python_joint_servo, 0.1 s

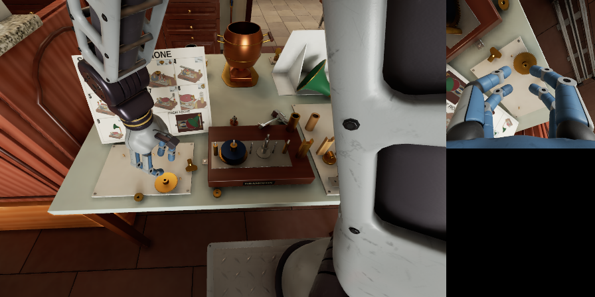R joints -50 21 121 -1 39 -100, 597 343 132, 0 -1 -100, -87 49 -1, 29, tips 19 -23 146, 18 23 146, -18 23 147, -18 -23 146. Torso joints 339. Base. Head -3 53. Camera 309 187 554, 61 -3 -79, -4 -100 0
arm.servo_j([-0.870, 0.363, 2.108, -0.014, 0.681, -1.745])
arm.gripper.move(0.029)
arm.move_thumb(0.019, -0.023, 0.146)
arm.move_index(0.018, 0.023, 0.146)
arm.move_middle(-0.018, 0.023, 0.147)
arm.move_ring(-0.018, -0.023, 0.146)
torso.move(0.339)
base.move(0.000, 0.000, 0.000)
head.move(-0.044, 0.918)

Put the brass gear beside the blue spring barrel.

arm.servo_j([-0.894, 0.441, 2.108, -0.001, 0.599, -1.908])
arm.gripper.move(0.030)
